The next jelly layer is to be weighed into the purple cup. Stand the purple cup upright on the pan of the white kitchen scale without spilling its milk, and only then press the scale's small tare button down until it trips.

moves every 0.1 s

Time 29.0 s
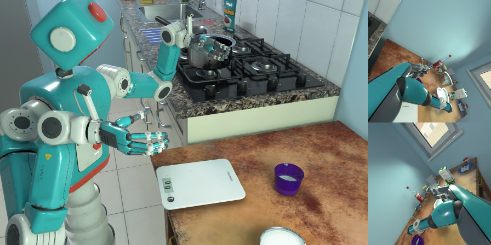C531 R488572368589493545545513412064t510492581i514569582m503570583r492570580l481569568e432619350 L521569460526490404408467479063t510508581i514431582m503430583r492430580l481431568e476615501

R498500500 L498499500
Lt500501500i500498500
Lt500505498i500493497m500496498r500498499
Lt500511494i500488493m500490494r500493496l500496498
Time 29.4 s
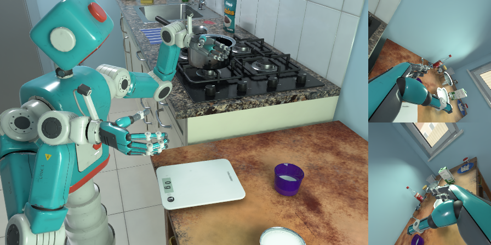C531 R488572368589493545545513412064t510492581i514569582m503570583r492570580l481569568e432619350 L521568460526490404408467479063t510509581i514429581m503429582r492429580l481431568e477615501

Lt499514491i500483488m500488492r500487492l499492494
Lt500512491i500489492m500489493r500487491l498488490
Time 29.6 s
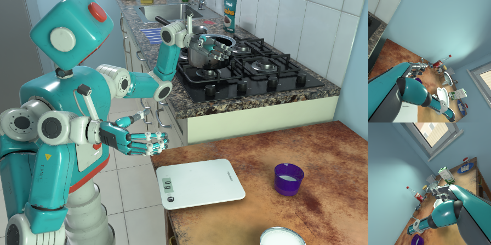C531 R488572368589493545545513412064t510492581i514569582m503570583r492570580l481569568e432619350 L521568460526490404408467479063t510518576i514420577m503421577r492423576l481428566e477615501

Li500492493m500491494r500492494l498489489
Li500495495m500494496r500494495
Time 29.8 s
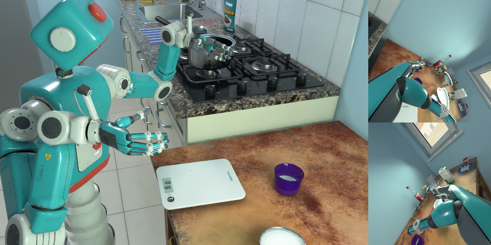C531 R488572368589493545545513412064t510492581i514569582m503570583r492570580l481569568e432619350 L521568460526490404408467479063t510524571i514415574m503415573r492415571l480420558e477615501

Li500496495l500496495
Lt500500499
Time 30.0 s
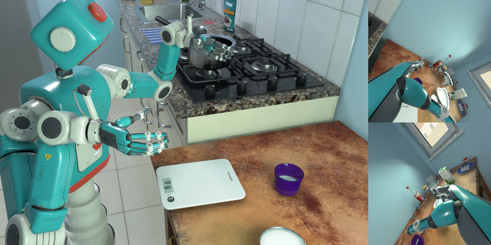C531 R488572368589493545545513412064t510492581i514569582m503570583r492570580l481569568e432619350 L521568460526490404408467479063t510525570i514413572m503412571r492413569l480418555e477615501

hold
hold
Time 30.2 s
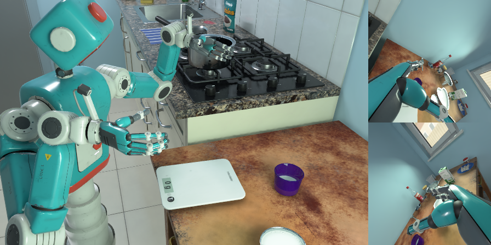C531 R488572368589493545545513412064t510492581i514569582m503570583r492570580l481569568e432619350 L521568460526490404408467479063t510525570i514413572m503412571r492412568l479417554e477615501

L509503496498503501500t500496504i500507504m500506504r500505504l501504505
L521506492495507503500i500507504
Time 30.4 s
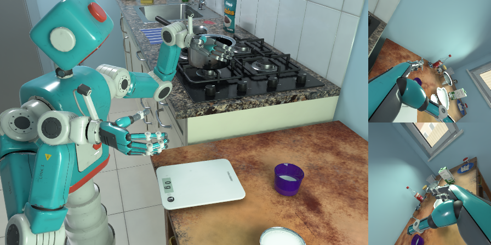C531 R488572368589493545545513412064t510492581i514569582m503570583r492570580l481569568e432619350 L523569460524489404408466481063t510524571i514415573m503413572r492413569l480417555e477615501

R499499499 L531510489493511506500m500505504r500505504l501504505
L537512486492514507500t500498501i501501499m500503502r500504503
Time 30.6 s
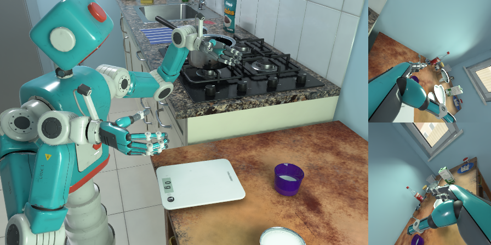C531 R488572368589493545545513412064t510492581i514569582m503570583r492570580l481569568e432619350 L529571457517485403408461490063t510521573i513421578m503418575r492417572l480420559e478613500

L540514484491514508500t500498501i501499498
L539516482490514508500i500498498r500501501
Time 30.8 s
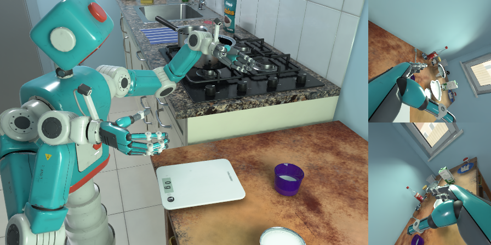C531 R488572368589493545545513412064t510492581i514569582m503570583r492570580l481569568e432619350 L538574454508479402410456502063t510520574i514422578m503419576r492419574l481421560e481610500

L536517481492512508500i500498497
L532517481496510508500t500499501
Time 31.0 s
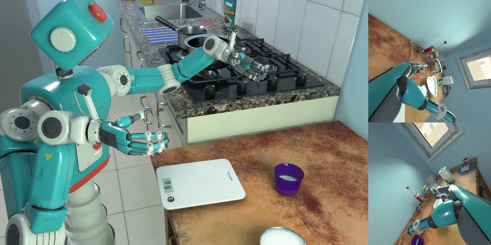C531 R488572368589493545545513412064t510492581i514569582m503570583r492570580l481569568e432619350 L546577450500473404414451514063t510519574i514421577m503419576r492419574l481421560e485607497

L525514481505506507500i500499498
L519512480513501505500
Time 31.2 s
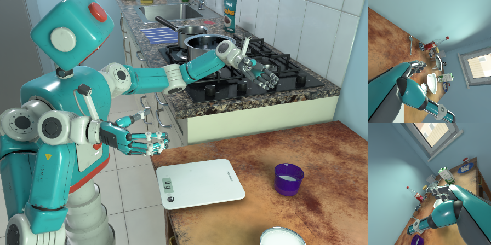C531 R488572368589493545545513412064t510492581i514569582m503570583r492570580l481569568e432619350 L552581446496475403417446517063t510518575i514420576m503419576r492419574l481421560e490605493

L516511480518498505500
L515512480519498505500
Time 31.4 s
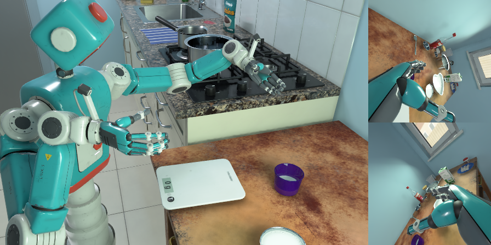C531 R488572368589493545545513412064t510492581i514569582m503570583r492570580l481569568e432619350 L556584442498487401419442509063t510518575i514420575m503419576r492419574l481421560e494603489

L514513480519498505500
L513514479519498505500
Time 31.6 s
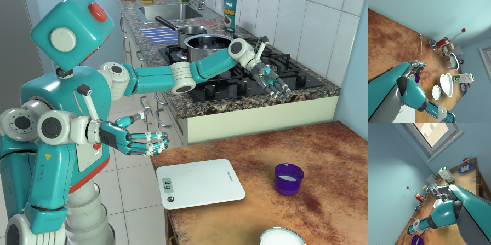C531 R488572368589493545545513412064t510492581i514569582m503570583r492570580l481569568e432619350 L559587438499501400421438500063t510518575i514420575m503419576r492419574l481421560e498600484

L512515478519498505500
L510515477519498505500
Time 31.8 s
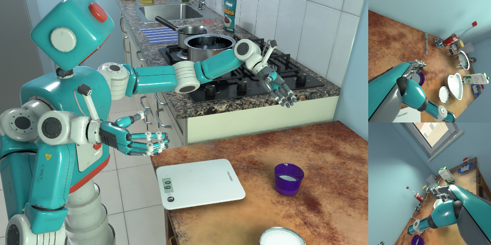C531 R488572368589493545545513412064t510492581i514569582m503570583r492570580l481569568e432619350 L562591433500515401424436490063t510518575i514420575m503419576r492419574l481421560e500597478

L509516478519498505500
L508517480519498505500
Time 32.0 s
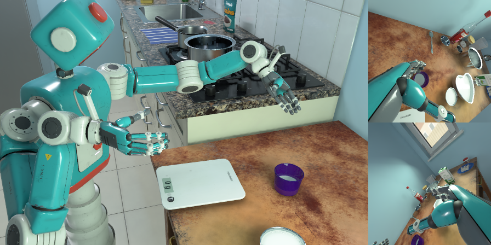C531 R488572368589493545545513412064t510492581i514569582m503570583r492570580l481569568e432619350 L565594429501528404427435480063t510518575i514420575m503419576r492419574l481421560e503594472

L507519482519498505500
L505520484519498504500
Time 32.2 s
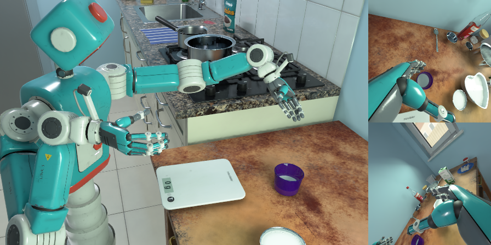C531 R488572368589493545545513412064t510492581i514569582m503570583r492570580l481569568e432619350 L567599425501541409429436470063t510518575i514420575m503419576r492419574l481421560e504591465

L503520486518498500500
L501520488516498496500
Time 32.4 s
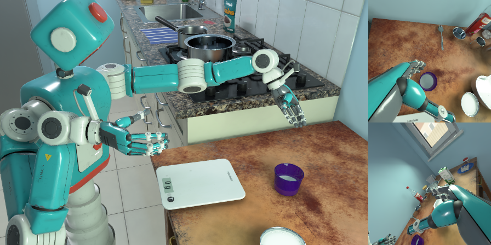C531 R488572368589493545545513412064t510492581i514569582m503570583r492570580l481569568e432619350 L568603422501553415430440461063t510518575i514420575m503419576r492419574l481421560e504589459

L500520491515497492500
L499520492514497488500
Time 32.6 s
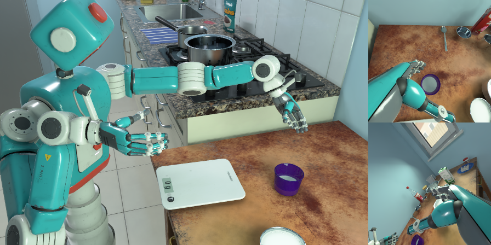C531 R488572368589493545545513412064t510492581i514569582m503570583r492570580l481569568e432619350 L569608420506562422428448454063t510518575i514420575m503419576r492419574l481421560e504591458

L498521494513497486500
L497522494512498485500
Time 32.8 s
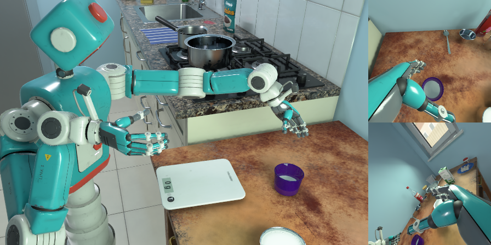C531 R488572368589493545545513412064t510492581i514569582m503570583r492570580l481569568e432619350 L570613419514568428425461447063t510518575i514420575m503419576r492419574l481421560e504595460

L496523495512498485500
L495523497513498486500
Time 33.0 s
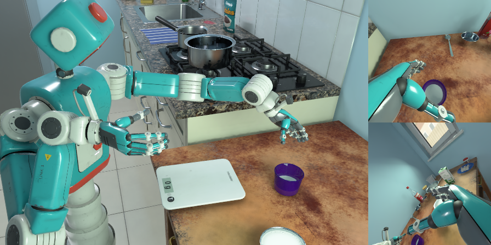C531 R488572368589493545545513412064t510492581i514569582m503570583r492570580l481569568e432619350 L570618418523572435422474444063t510518575i514420575m503419576r492419574l481421560e504599461

L495522498512497487500
L496520499511498488500
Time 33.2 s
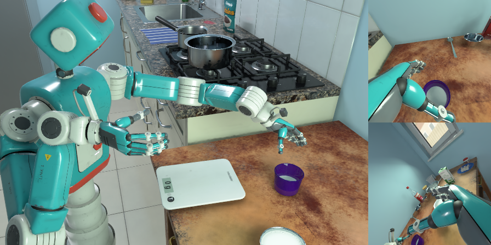C531 R488572368589493545545513412064t510492581i514569582m503570583r492570580l481569568e432619350 L569623417531576442421487440063t510518575i514420575m503419576r492419574l481421560e503602462

L496515499508499490500
L496510500505499493500
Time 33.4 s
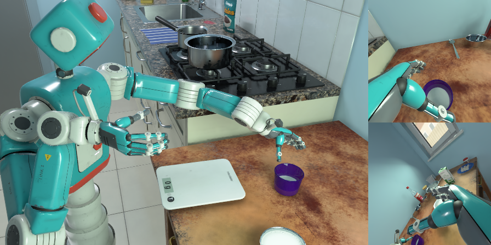C531 R488572368589493545545513412064t510492581i514569582m503570583r492570580l481569568e432619350 L569626417537576447421497439063t510518575i514420575m503419576r492419574l481421560e503604462

L497505500
hold
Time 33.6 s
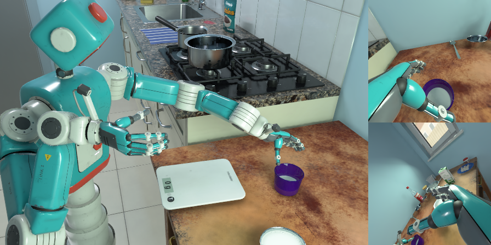C531 R488572368589493545545513412064t510492581i514569582m503570583r492570580l481569568e432619350 L569628417540576449421500439063t510518575i514420575m503419576r492419574l481421560e503605463

hold
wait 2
L498499501
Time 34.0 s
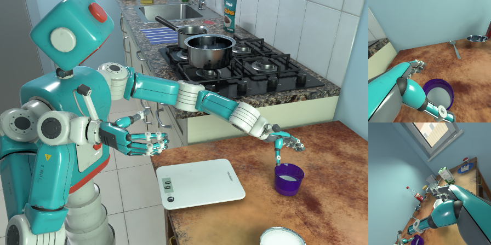C531 R488572368589493545545513412064t510492581i514569582m503570583r492570580l481569568e432619350 L569628417540576449421500438063t510518575i514420575m503419576r492419574l481421560e503605462

L497498502
hold
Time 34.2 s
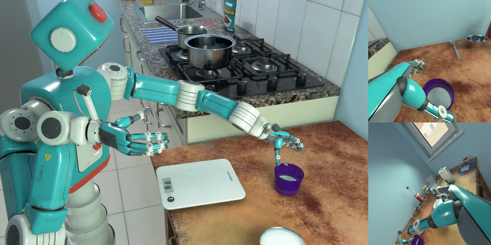C531 R488572368589493545545513412064t510492581i514569582m503570583r492570580l481569568e432619350 L568627417540576449421500439063t510518575i514420575m503419576r492419574l481421560e503605463

hold
hold
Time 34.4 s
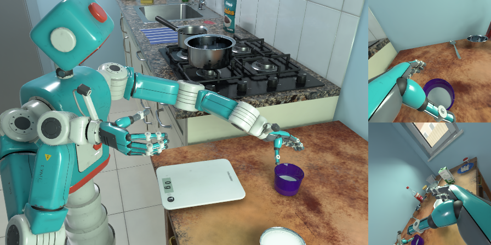C531 R488572368589493545545513412064t510492581i514569582m503570583r492570580l481569568e432619350 L568627417540576449421500439063t510518575i514420575m503419576r492419574l481421560e503605463

L500508499
L501517498
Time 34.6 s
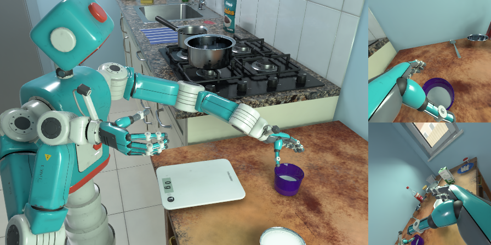C531 R488572368589493545545513412064t510492581i514569582m503570583r492570580l481569568e432619350 L569630417540576449421500438063t510518575i514420575m503419576r492419574l481421560e502606463

L501520498
L501518499
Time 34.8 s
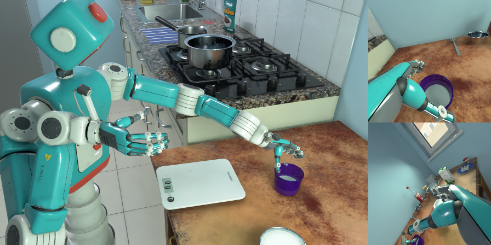C531 R488572368589493545545513412064t510492581i514569582m503570583r492570580l481569568e432619350 L569634416540576449421500438063t510518575i514420575m503419576r492419574l481421560e502607461

L500516500
L498515500
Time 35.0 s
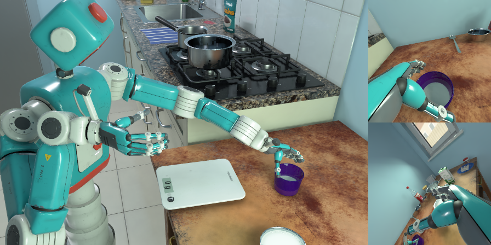C531 R488572368589493545545513412064t510492581i514569582m503570583r492570580l481569568e432619350 L570638416540576449421500439063t510518575i514420575m503419576r492419574l481421560e502609460

L498515500
L498513501
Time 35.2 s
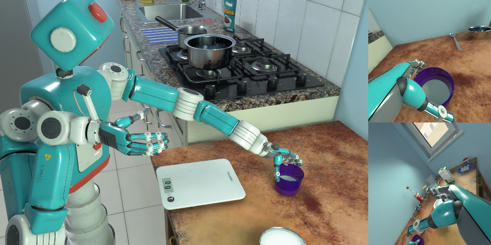C531 R488572368589493545545513412064t510492581i514569582m503570583r492570580l481569568e432619350 L570641416540576449421500439063t510518575i514420575m503419576r492419574l481421560e501610459

L497508501501500500500
L498502501
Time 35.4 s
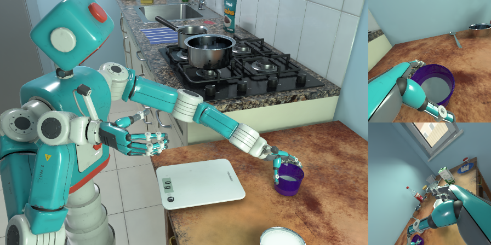C531 R488572368589493545545513412064t510492581i514569582m503570583r492570580l481569568e432619350 L569643416539577450421500439063t510518575i514420575m503419576r492419574l481421560e501611459

hold
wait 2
Lt500496502i500505503m500505503r500506503l501504504
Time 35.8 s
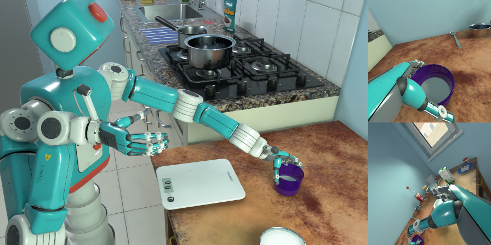C531 R488572368589493545545513412064t510492581i514569582m503570583r492570580l481569568e432619350 L570643416540577450421500439063t510518575i514420575m503419576r492419574l481421560e501611459

Lt500495503
Li500504503m500505503r500505503l500505504
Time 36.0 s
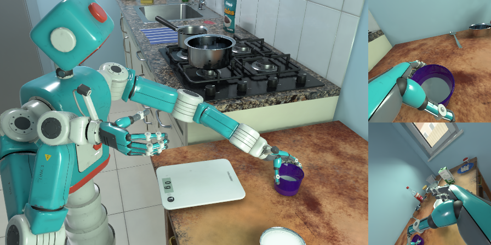C531 R488572368589493545545513412064t510492581i514569582m503570583r492570580l481569568e432619350 L570643416540577450421500439063t510516577i514423578m503423578r492423576l481425563e501611459

Li500504502m500504503r500504503l500505504
Lt500502500i500499500m500504503r500504503l500507505
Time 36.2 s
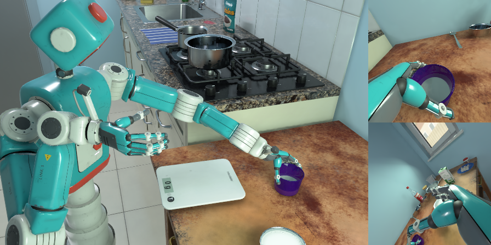C531 R488572368589493545545513412064t510492581i514569582m503570583r492570580l481569568e432619350 L570642416540577450421500439063t510514578i514424579m503425580r492425578l481428565e501611459

Lt500504497i500499499m500505502r500505502
Lm500506501r500506501l500505503
